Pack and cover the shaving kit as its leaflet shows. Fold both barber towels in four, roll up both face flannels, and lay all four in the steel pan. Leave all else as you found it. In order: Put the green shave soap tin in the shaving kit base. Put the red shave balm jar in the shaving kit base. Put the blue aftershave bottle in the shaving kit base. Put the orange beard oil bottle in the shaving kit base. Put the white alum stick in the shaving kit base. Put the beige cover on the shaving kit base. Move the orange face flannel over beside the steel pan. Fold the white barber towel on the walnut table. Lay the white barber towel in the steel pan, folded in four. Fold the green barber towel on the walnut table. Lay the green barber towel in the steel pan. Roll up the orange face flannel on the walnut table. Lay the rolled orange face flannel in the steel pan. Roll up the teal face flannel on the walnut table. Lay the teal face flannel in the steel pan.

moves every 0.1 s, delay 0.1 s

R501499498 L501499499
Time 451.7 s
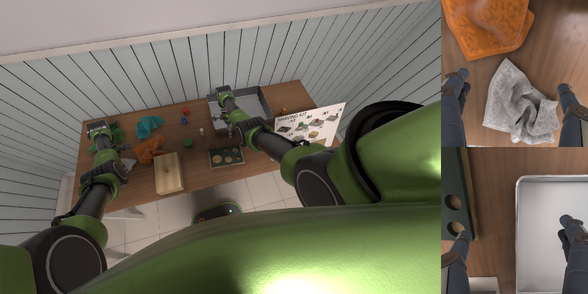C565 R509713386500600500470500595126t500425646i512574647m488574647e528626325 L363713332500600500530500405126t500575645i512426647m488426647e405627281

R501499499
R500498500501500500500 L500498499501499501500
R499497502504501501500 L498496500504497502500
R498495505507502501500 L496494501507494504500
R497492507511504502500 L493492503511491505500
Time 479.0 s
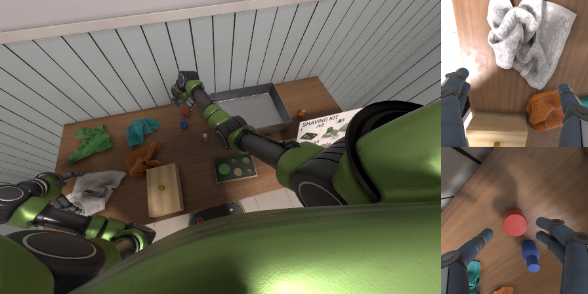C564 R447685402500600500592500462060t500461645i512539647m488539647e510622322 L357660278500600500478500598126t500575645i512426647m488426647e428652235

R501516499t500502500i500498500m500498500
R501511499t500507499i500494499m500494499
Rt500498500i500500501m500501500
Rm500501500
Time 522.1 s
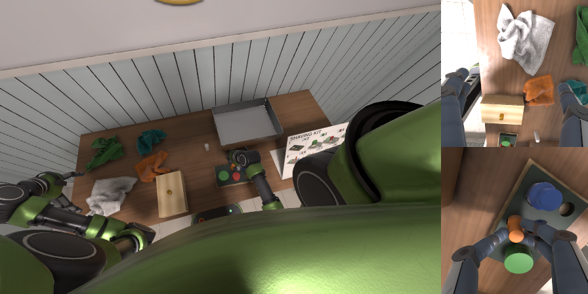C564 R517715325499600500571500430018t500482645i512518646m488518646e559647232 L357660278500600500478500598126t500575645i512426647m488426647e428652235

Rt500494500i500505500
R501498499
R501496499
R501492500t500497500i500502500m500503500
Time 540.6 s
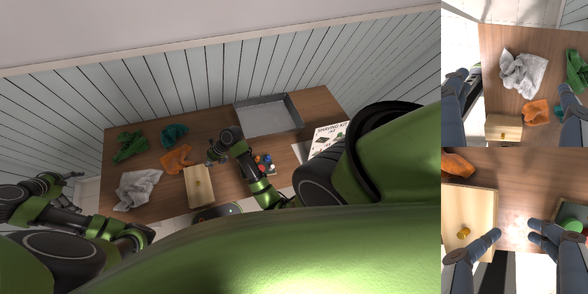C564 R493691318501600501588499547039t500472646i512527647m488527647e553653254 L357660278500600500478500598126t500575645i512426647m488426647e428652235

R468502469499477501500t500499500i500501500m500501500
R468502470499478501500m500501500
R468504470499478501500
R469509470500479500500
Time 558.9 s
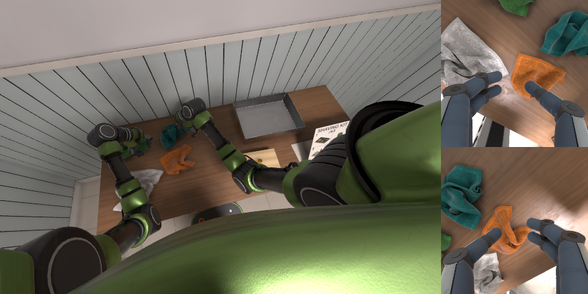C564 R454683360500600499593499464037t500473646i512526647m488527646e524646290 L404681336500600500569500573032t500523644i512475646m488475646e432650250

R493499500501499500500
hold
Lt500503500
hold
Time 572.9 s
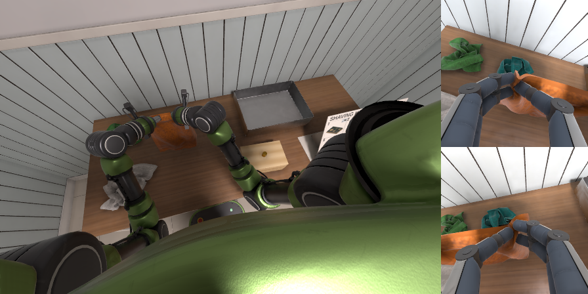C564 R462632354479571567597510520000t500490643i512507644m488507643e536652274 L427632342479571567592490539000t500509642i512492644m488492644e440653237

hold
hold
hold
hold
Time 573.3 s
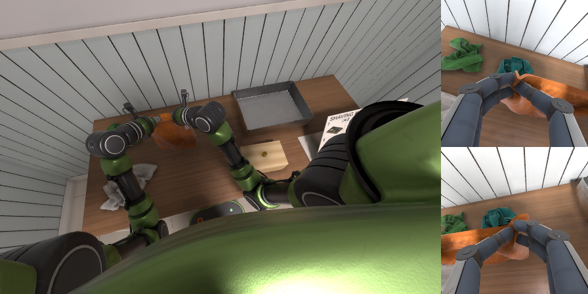C564 R462632354479571567597510520000t500490643i512507644m488507643e536652274 L427632342479571567592490539000t500509642i512492644m488492644e440653237

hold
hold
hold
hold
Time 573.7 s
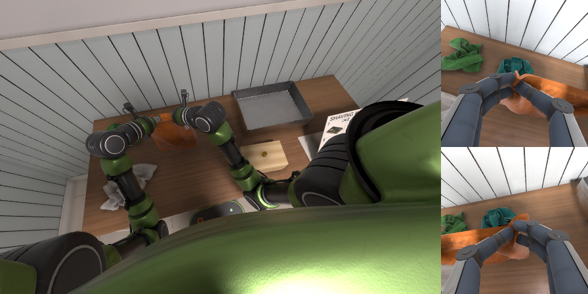C564 R462632354479571567597510520000t500490643i512507644m488507643e536652274 L427632342479571567592490539000t500509642i512492644m488492644e440653237

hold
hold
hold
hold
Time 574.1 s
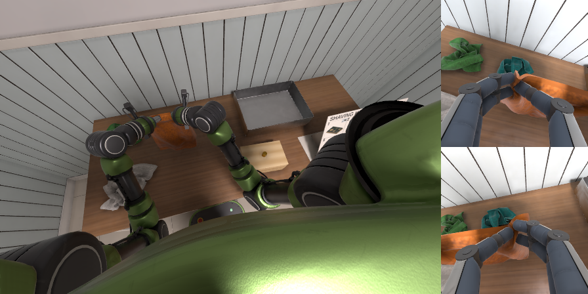C564 R462632354479571567597510520000t500490643i512507644m488507643e536652274 L427632342479571567592490539000t500509642i512492644m488492644e440653237

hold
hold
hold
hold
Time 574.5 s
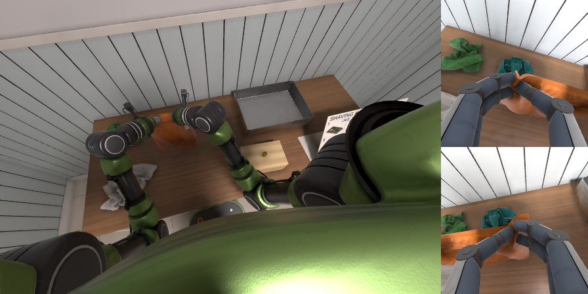C564 R462632354479571567597510520000t500490643i512507644m488507643e536652274 L427632342479571567592490539000t500509642i512492644m488492644e440653237

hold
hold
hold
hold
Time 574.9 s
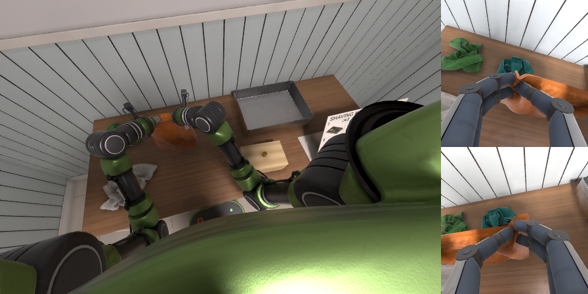C564 R462632354479571567597510520000t500490643i512506644m488507643e536652274 L427632342479571567592490539000t500509642i512492644m488492644e440653237

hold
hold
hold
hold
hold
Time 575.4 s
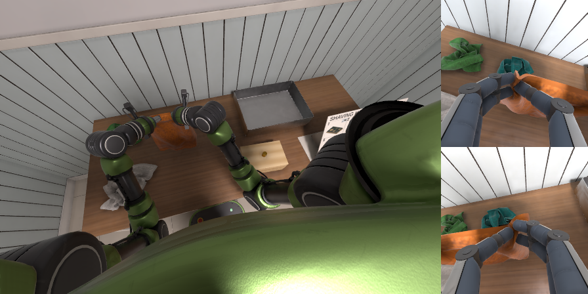C564 R462632354479571567597510520000t500490643i512506644m488507643e536652274 L427632342479571567592490539000t500509642i512492644m488492644e440653237

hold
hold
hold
Ri500491496
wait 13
R503501500 L502500500
R506501500 L504500500
R512501501 L511501501
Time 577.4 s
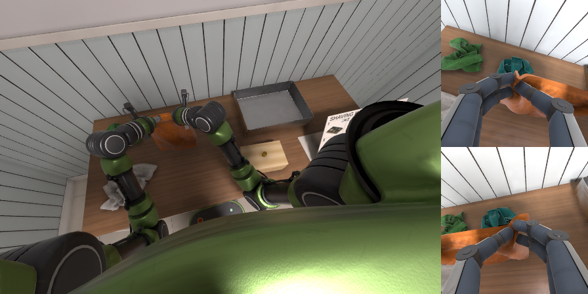C564 R462632354479571567597510520000t500490643i512506644m488507643e536652274 L427632343479571567592490539000t500509642i512492644m488492644e440653237

R520502502 L519502501
R528502502 L527502502
R535503503 L534502503
R539503503 L538503503
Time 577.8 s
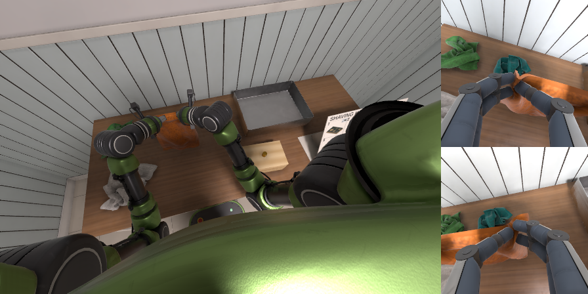C564 R469633354479571567597510520000t500490643i512506644m488507643e540653272 L434633343479571567591490539000t500509642i512492644m488492644e441653236

R541503504 L540503504
R541503504 L540503504
R541503504 L540503504
R541504504 L540504504
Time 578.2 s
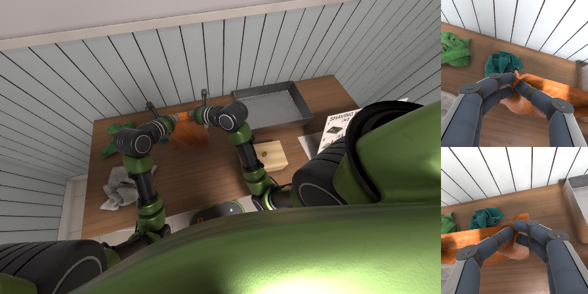C564 R480633356478571567597510520000t500490643i512506644m488507643e544653268 L445633345479571567591490539000t500509642i512492644m488492644e442653236

R541505505 L540505504
R540507505499500499500 L539507504
R539509506 L538509505
R538511507498500499500 L537512506
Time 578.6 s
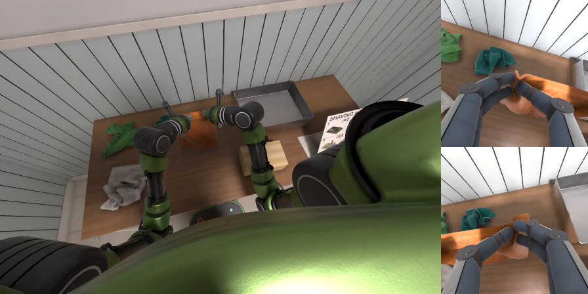C564 R492635357478571567597510520000t500490643i512506644m488507643e547653264 L457635346479571567591490539000t500509642i512492644m488492644e443653236

R537514507497500499500 L537514507
R536515509497501499500 L535516508
R533517510497501499500 L532518510
R526520513497501499500 L525520513
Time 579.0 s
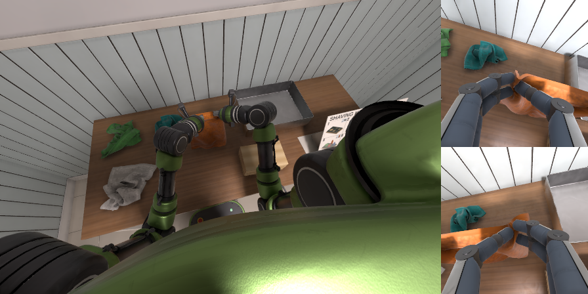C564 R503639360479573565597510520000t500490643i512506644m488507643e548653261 L468639349479571567591490539000t500509642i512492644m488492644e444653237

R519522516 L518522516
R510525520498500499500 L509525520
R504527523 L503528523
R499529525499500499500 L499530525501500500500
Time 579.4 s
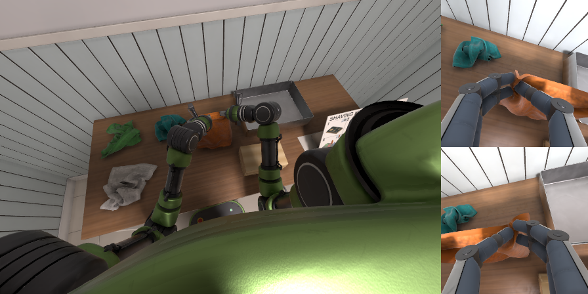C564 R509648366479575563597510520000t500490643i512506644m488507643e547653262 L474647355479571567591490539000t500508642i512492644m488492644e445653240

R498529526499500499500 L497530526
R497529527 L495530526t500487494i500511495
R496529527499500499500 L495530526
R496530527 L495531525501500501500
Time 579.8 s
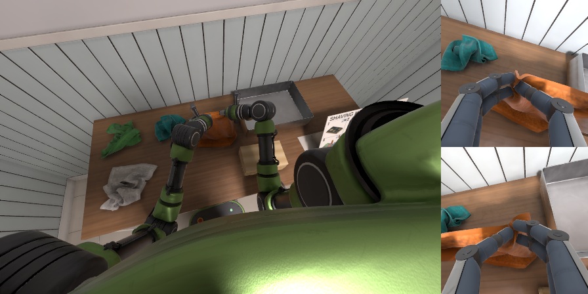C564 R508657374480576562598509520000t500490643i512506644m488507643e547653266 L473657363479570568591490539000t500508642i512492644m488492644e446652242

R496530527 L495531526m500510495
R496530526499501500500 L495530526
R495529527498501500500 L494530526
R494529527 L493530526m500510496
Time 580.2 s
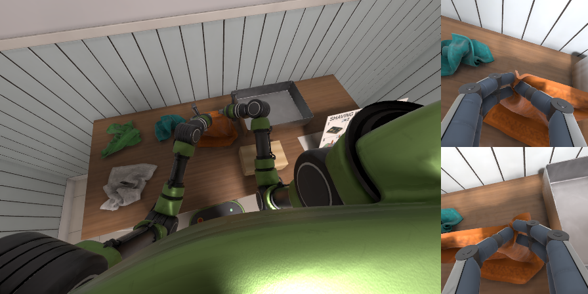C564 R507666382480577561598510519000t500490643i512506644m488507643e546653271 L472666372478570568592491539000t500508642i512492644m488492644e446652246

R494528527498500499500 L492529527
R493528527 L492529527
R493528527498500499500 L492529527
R493528527498500499500 L491529526
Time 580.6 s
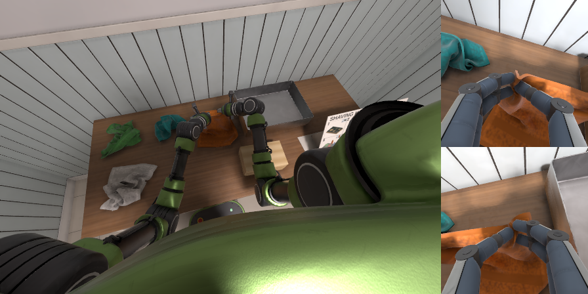C564 R505675391481578559598509519000t500490643i512506644m488507643e545652278 L470675380478570568592490539000t500508642i512492644m488492645e447650252

R492528527498500499500 L491529526
R492527527498500499500 L491529526
R492528527498500499500 L491528527
R492527528498500499500 L491528527
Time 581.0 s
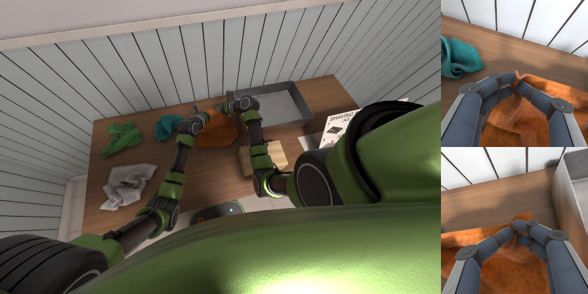C564 R503684399481580557598509519000t500490643i512506644m488507643e544650286 L468684389478570568592491539000t500508642i512492644m488492645e448648258

R492526528498500499500 L491527528
R492523530498500499500 L491525529
R492521531497500499500 L490522530
R491518533497500499500 L489519532
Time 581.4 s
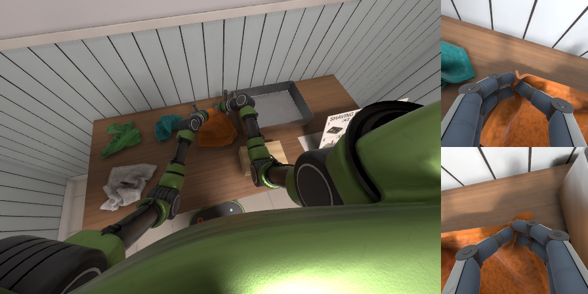C564 R501691407482581556598508519000t500490643i512506644m488507643e542648293 L466691397478570568592491539000t500508642i512492644m488492645e448646265

R491516535497501499500 L489517533
R490515535497501499500 L489516534
R490514535497500499500 L489515534
R491512531497500499500 L490513531
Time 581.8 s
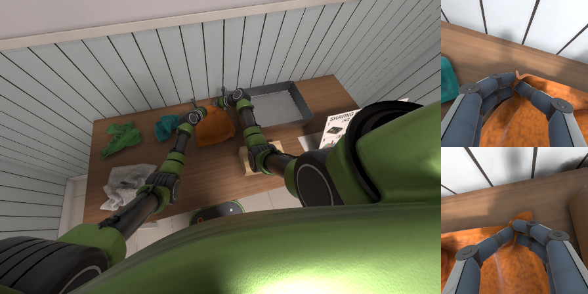C565 R498698420483584552598508519000t500490643i512506644m488507644e539640309 L463698409478570568592490539000t500508642i512492644m488492645e448638280

R492509527 L491510526
R494506519498500499500 L492507518
R496503512 L494504511
hold
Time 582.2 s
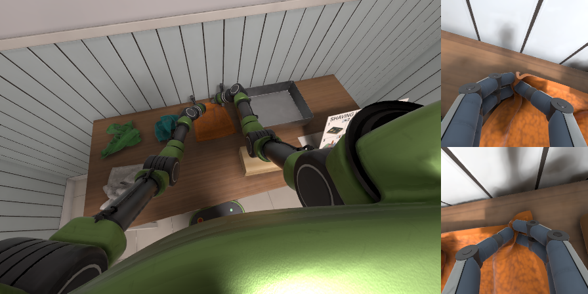C565 R496701426484585550598508519000t500490643i512506644m488507644e537635317 L461700415478570568592490539000t500508642i512492644m488492645e449631289

hold
R499500500
hold
hold
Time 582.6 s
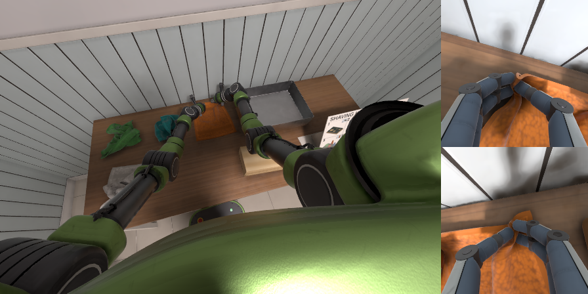C565 R495701427484585550598508519000t500490643i512506644m488507644e537633320 L460701417478570568592490539000t500508642i512492644m488492645e449628293

hold
R500498499
L498499498
hold
R501499499t500514494i500492497m500491497 L497499497t500488495i500510496
R502499500t500511495i500494498m500493498 L496499497t500490496i500508497m500508497
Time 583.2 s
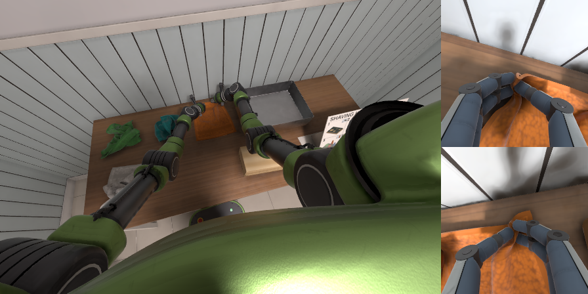C565 R495701428484585550598508519000t500490643i512506644m488507644e537632320 L460701417478570568592490539000t500508642i512492645m488492645e448628293

Rt500510496i500495498m500494498 L495499496t500491497m500507497
R502499500t500507497i500498499m500497499 L494499497t500494498i500504498m500504498
R503499500t500498500i500508502m500504501 L495499497t500503501i500496500m500496500
R503499500t500491502i500514504m500510502 L495499497t500509503i500491502m500491502
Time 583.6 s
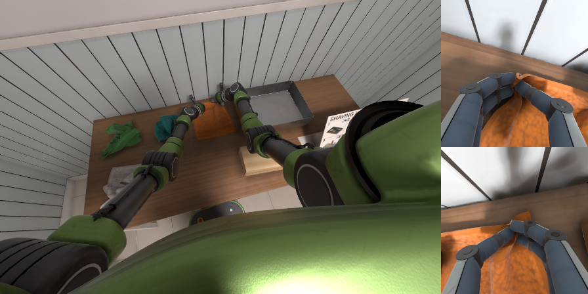C565 R496701428483585550598508519000t500490643i512503643m488507644e537632320 L459701417478570568592490539000t500509643i512492645m488492645e448628292

R503499500t500492502 L495499496t500509503i500490502m500491502
R502499499t500489502i500511502m500511502 L496499496t500512503i500490502m500490502
R502499499t500494501 L496499496t500506501i500495501m500495501
R502499499t500494500i500507500m500510501 L496499496t500506500i500494500m500493500
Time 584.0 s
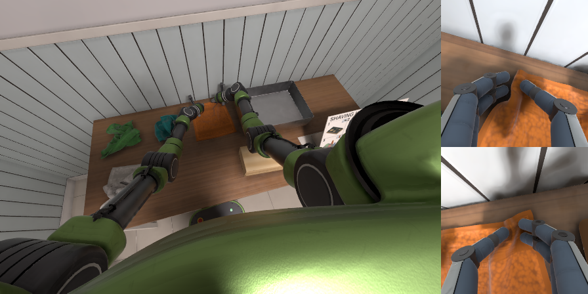C565 R497701428484585550598508519019t500480645i512517647m488517646e537632321 L458701416478570568592491539021t500520646i512482647m488482647e447629292

R502500500t500497500m500509501 L496499497t500502499i500497500
R502500500t500495500i500506500m500511500 L496499497t500505500i500494500m500490500
R502499500m500510500 L496499497t500503500i500496500
R503499499t500495500i500505500m500511500 L495498496t500505500i500494500m500488500
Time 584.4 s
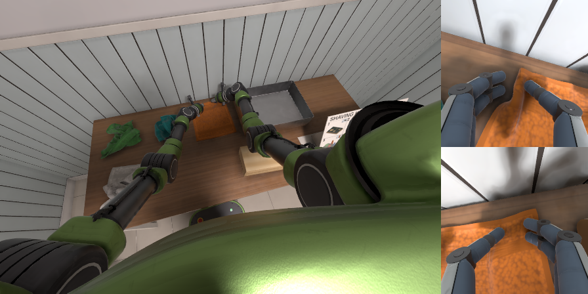C565 R498701429484585550598508519030t500476645i512522647m488524646e537632321 L457701416478570568592491539029t500524646i512478647m488478646e447629292

R503496499t500496500i500505500m500510500 L495495495
R504489497m500508501 L492486492500500499500t500504500i500496500m500490501
R504480494499501500500i500502500m500505501 L489477488499499498500t500502500i500498500
R502470486498502500500m500500501 L485468480497498497500m500502501
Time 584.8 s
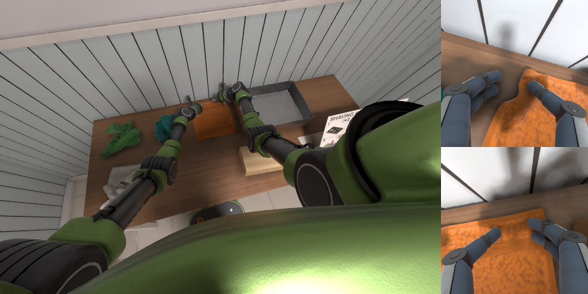C565 R499701428484585550598508519042t500471645i512528647m488534646e538632321 L456700415478570568592490539042t500529646i512473647m488468646e446631289

R499462477496502500500t500501500i500499500m500497500 L481462472494497496500t500499500i500501500m500504500
R494459468494503500500m500495500 L476461463491495494500m500505500
R491458461492504499500t500502500i500498500m500495500 L473462458489494493500t500498500i500502500m500506500
R488460457491505499500m500495500 L472464456488493492500t500494499i500505499m500504499
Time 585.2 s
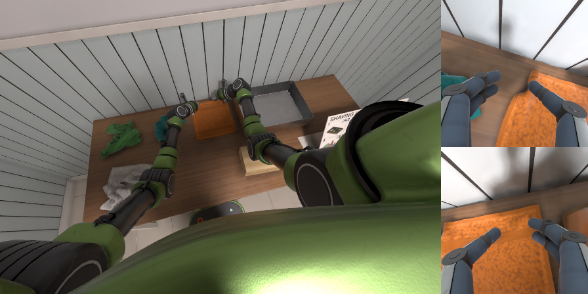C565 R499690423485587547598508516042t500471645i512528647m488533647e539637314 L451690408480574564590489542042t500529646i512472647m488469647e443639278

R486461455490505499500t500502500i500498500m500495500 L472464455488492491500t500498500i500502500m500503500
R485463454490505499500t500502500m500498500 L472465455487492491500t500496499i500504499m500503499
R483465454490505499500t500509498i500493499m500494499 L471466454487493491500t500501500i500499500m500502500
R479471453491504499500t500503499i500498499m500497499 L469470455487494492500i500499500m500502500
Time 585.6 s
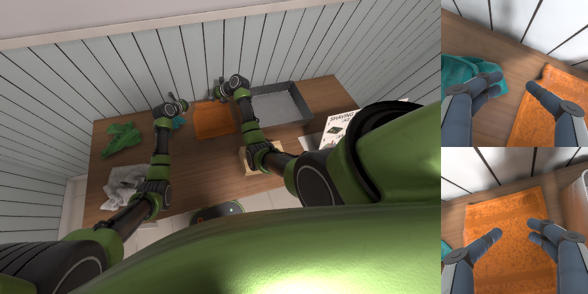C565 R494677408488592538599509509036t500474645i512526647m488528647e537643304 L441678393483584551585486551033t500525645i512476646m488474646e440645268

R474478453491504499500t500499500i500500501m500498500 L466475456488495493500i500499500
R468486454492503499500i500502500 L461483458489496494500
R462492454492503499500 L457490460490497495500
R460497455493502499500i500501500 L453495461490499496500
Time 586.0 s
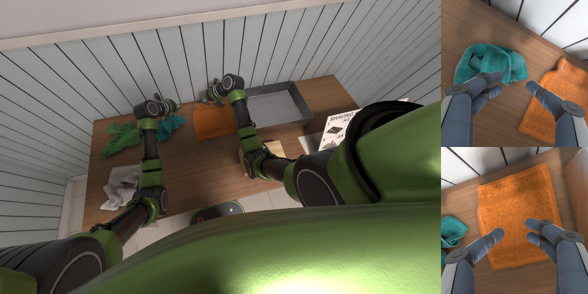C564 R486671394491595530600508504033t500475645i512525647m488526647e535645299 L430671379487591539581486557034t500526645i512475646m488475646e436646264

R458499454493502498500 L451498462491500497500
R458501454493502498500 L450500462491500497500
R458500454493502498500 L451500462491500497500
R458500455493502499500 L451500462491500497500
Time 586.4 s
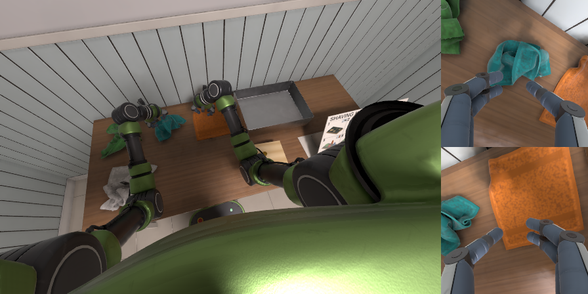C564 R473670380493597523600507501034t500474645i512525647m488526647e531646294 L415670367491595530580489559034t500526645i512475646m488475646e431647261

R459501455493502499500 L451500462491500498500
R459501455494503499500 L450501462491500498500
R458501454494503499500 L450501462491500498500
R458500454494502499500 L450501462491500497500
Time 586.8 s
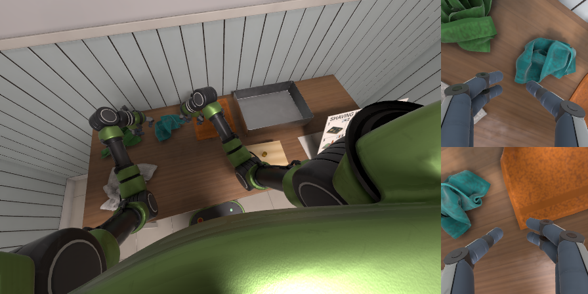C564 R462671368495598517600505499034t500474645i512525647m488526647e528647291 L401671357493597522580492560034t500526645i512475646m488475646e427647260

R458500454493502499500 L450501462491500497500
R459500455493502499500 L450501462491500498500
R459501455493502498500 L451500463492500498500
R460501455493502498500 L452500463492500498500
